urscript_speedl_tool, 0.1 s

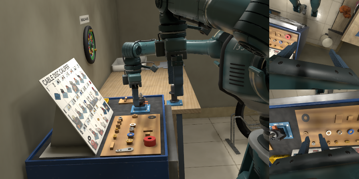R -25 374 1203, 0 100 1, 9 1 -100, 32. L 88 203 771, 0 100 0, 1 0 -100, 110. Base. Camera 466, -2 26 97, 100 8 0

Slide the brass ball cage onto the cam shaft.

speedl(in_tool([-0.053, 0.274, 0.029, 0.00, -0.03, 0.18]), a=5) # right
rq_move(182) # right
speedl(in_tool([0.000, 0.000, 0.000, 0.00, 0.00, 0.00]), a=5) # left
rq_move(0) # left
set_base([0.000, 0.000, 0.00])
